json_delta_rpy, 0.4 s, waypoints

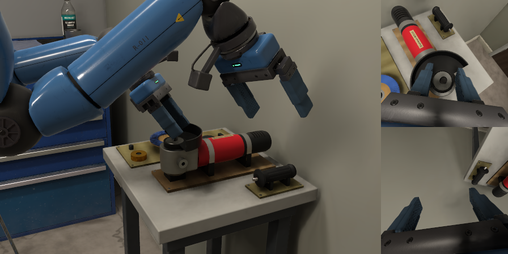R 555 -289 245, 57 -8 -82, -27 92 -28, 94. L 500 -29 127, 48 -42 -77, -65 -76 0, 45. Base. Camera 157 -781 449, 41 83 -36, 90 -44 2

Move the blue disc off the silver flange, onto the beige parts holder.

{"right": {"position": {"x": -2.0, "y": 0.7, "z": 1.4}, "rotation": {"roll": 0.0, "pitch": -0.1, "yaw": 0.0}}, "left": {"position": {"x": 9.3, "y": 54.5, "z": 25.6}, "rotation": {"roll": 0.3, "pitch": 0.4, "yaw": -0.5}, "grip": 0.36}, "base": {"forward": -0.4, "left": 0.2, "turn_left": 0.0}}
